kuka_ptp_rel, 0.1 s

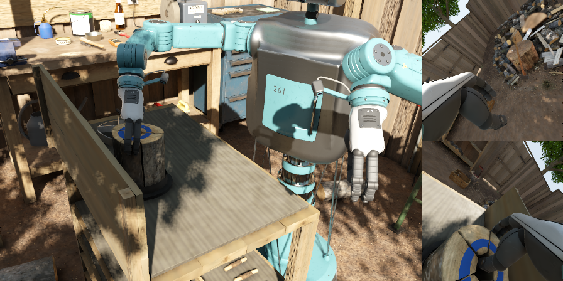R joints 103 38 -92 76 93 -52 -8, 644 -173 158, 9 -3 -100, 71 70 4, 55, tips 15 12 125, 21 82 125, 4 81 125. L joints 98 52 -68 97 52 -99 62, 586 351 243, 3 8 -100, -87 -48 -7, 47, tips 16 -15 125, 21 -78 126, 4 -78 126. Torso joints 282. Base. Camera 1174 482 620, -69 -54 -48, -62 78 2

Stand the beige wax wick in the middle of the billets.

R: PTP_REL {A1 1.04, A2 -0.17, A3 0.70, A4 -0.43, A5 0.60, A6 -1.51, A7 -0.21}
L: GRIP(47.5)
